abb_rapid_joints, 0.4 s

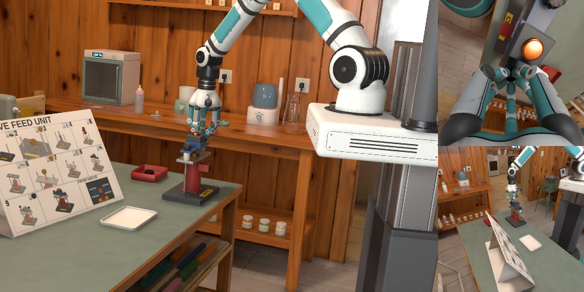R joints 43 40 97 0 43 0, 471 -387 199, 0 0 -100, 72 -69 0, 16, tips 0 -16 146, 15 -5 147, 9 13 147, -9 13 147, -16 -4 147. Torso joints 810. Camera 312 1421 565, 6 -97 -22, -99 -7 8
MoveAbsJ [43.4,40.4,96.5,0.3,42.9,0.3], vmax, fine, tool0;
g_MoveTo 16.3;
Set_thumb [0.0,-16.4,146.5];
Set_index [15.1,-4.9,146.6];
Set_middle [9.4,12.8,146.7];
Set_ring [-9.3,13.3,146.6];
Set_little [-16.0,-4.0,146.6];
Set_torso [809.8];

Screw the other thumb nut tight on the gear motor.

MoveAbsJ [43.2,40.7,96.6,-0.2,42.5,51.1], vmax, fine, tool0;
g_MoveTo 17.1;
Set_thumb [0.0,-15.6,146.6];
Set_index [15.1,-3.9,146.6];
Set_middle [9.7,13.1,146.8];
Set_ring [-10.2,13.1,146.6];
Set_little [-14.4,-5.5,146.7];
